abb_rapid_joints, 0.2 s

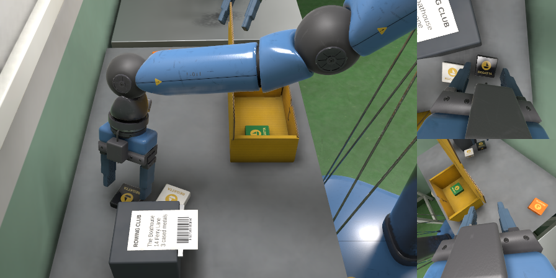R joints 22 -7 115 49 -97 -72, 443 -183 960, 36 66 -66, 88 -48 0, 50. L joints -7 38 42 -17 -76 77, 663 207 846, 12 27 -95, 92 -40 0, 69. Torso joints 746. Base. Camera 505 714 1504, 0 -69 -73, -100 1 -1
T_ROB_R: MoveAbsJ [22.0,-7.1,114.7,48.8,-96.7,-72.5], vmax, fine, tool0;
T_ROB_R: g_MoveTo 49.6;
T_ROB_L: MoveAbsJ [-7.2,38.4,41.9,-17.2,-75.9,77.1], vmax, fine, tool0;
T_ROB_L: g_MoveTo 69.2;
Set_torso [746.3];
Set_base [0.0,0.0,0.0];

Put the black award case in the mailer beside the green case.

T_ROB_R: MoveAbsJ [22.0,-7.2,114.8,48.8,-96.8,-72.5], vmax, fine, tool0;
T_ROB_L: MoveAbsJ [-6.4,42.4,29.8,-18.0,-68.1,79.7], vmax, fine, tool0;
T_ROB_L: g_MoveTo 48.2;
Set_base [0.1,-0.1,0.0];
